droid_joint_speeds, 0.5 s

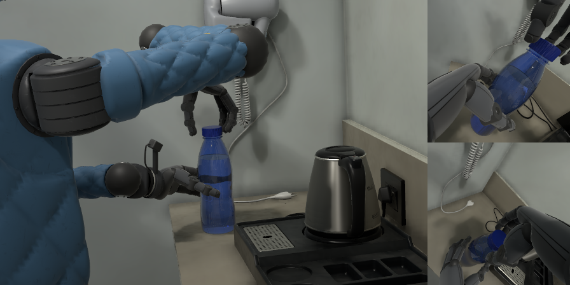R joints 103 19 -89 96 61 -103 104, 567 -81 236, 0 0 -100, 86 -52 0, 53, tips 17 12 124, 27 81 125, 6 82 125, -16 82 121. L joints 49 9 -78 97 -26 -75 154, 564 -82 101, 63 -68 -38, -73 -68 0, 87, tips 17 5 123, 28 -99 125, 6 -98 125, -17 -98 121. Torso joints 335. Camera -580 -1041 483, 76 63 -19, 63 -78 -7

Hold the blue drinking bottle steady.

[0.00, 0.00, 0.00, 0.00, 0.00, 0.00, 0.00, 0.46, 0.000, 0.003, -0.001, 0.000, -0.004, 0.000, 0.000, 0.000, 0.000, 0.000, -0.003, 0.000, 0.00, -0.01, 0.00, -0.02, 0.00, 0.01, 0.00, 0.11, 0.000, -0.005, 0.001, -0.001, 0.006, 0.000, 0.000, 0.003, 0.000, 0.000, 0.005, 0.000, 0.000]
